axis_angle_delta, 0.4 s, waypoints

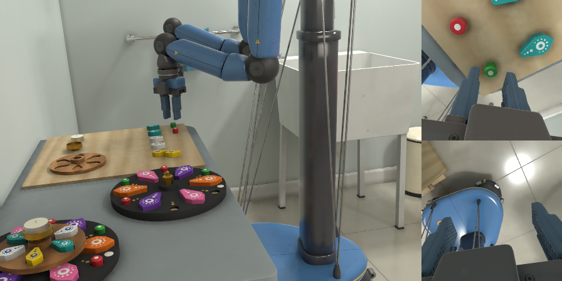R 362 -318 879, 0 0 -100, -17 -99 0, 94. L 369 63 849, 0 0 -100, 83 -55 0, 30. Base. Camera 267 1516 1207, -1 -95 -30, -100 3 -6

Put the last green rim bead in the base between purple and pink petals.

right position: 0.0 0.0 0.0
left position: 0.0 0.0 -2.3; rotation: -0.99 -0.11 -0.06 0.1
base: 0.0 0.0 0.0
